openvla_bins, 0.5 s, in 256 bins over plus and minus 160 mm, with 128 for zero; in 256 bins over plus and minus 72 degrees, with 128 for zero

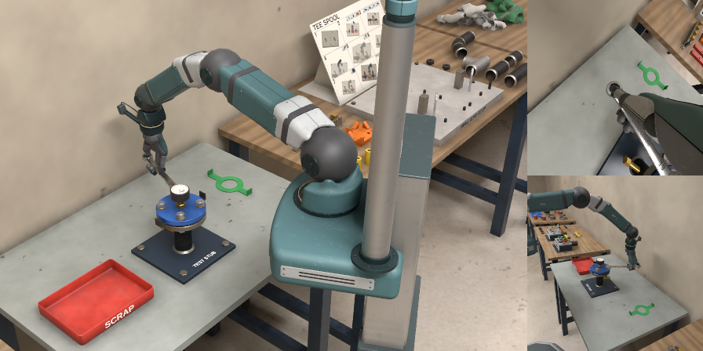R -332 -2 2152, -42 91 7, 55 19 81, 0, tips 67 94 79, 23 63 92, 5 57 93. Base. Camera 1333, 0 -83 -55

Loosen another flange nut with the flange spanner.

115 120 138 128 128 128 0 128 128 128 128 128 128 128 128 128 128 128 128
